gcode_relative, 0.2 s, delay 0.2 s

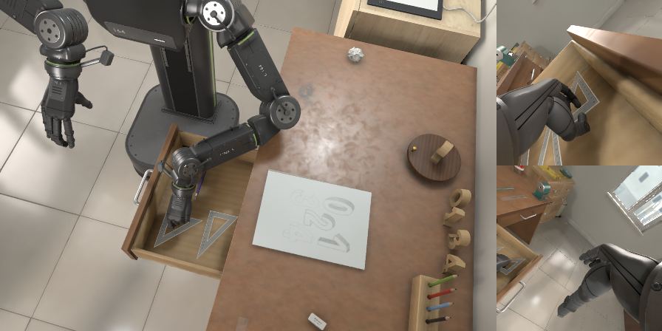R 473 19 402, 0 0 -100, 100 0 0, 81, tips 13 -10 103, 18 89 104, 3 90 105, -11 90 102, -24 88 86. L 510 203 20, 1 0 -100, -100 0 -1, 5, tips 15 -26 91, 15 -50 92, 5 -37 53, -8 -34 48, -18 -33 44. Camera 817 455 1142, -42 -8 -90, -26 97 4

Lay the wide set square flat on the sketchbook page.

T2 G91 G1 X-0.7 Y2.8 Z21.7 A0.0 B0.0 C0.0 S0.0
